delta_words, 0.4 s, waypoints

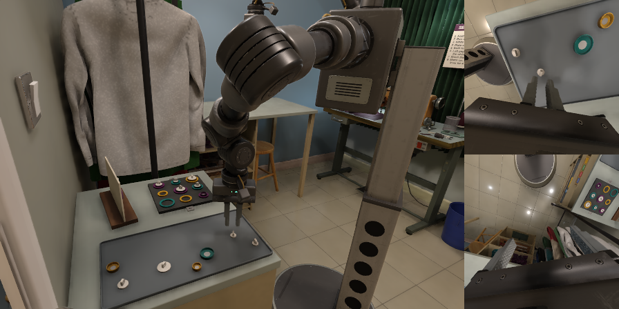R 89 16 1168, 0 100 0, -52 0 -86, 110. L 16 453 615, -1 100 0, -100 -1 -1, 18. Base. Camera 504, 1 38 92, 100 -3 0

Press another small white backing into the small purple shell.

R left 1 away 1 L right 3 down 5 near 7 cw 1 B500500500
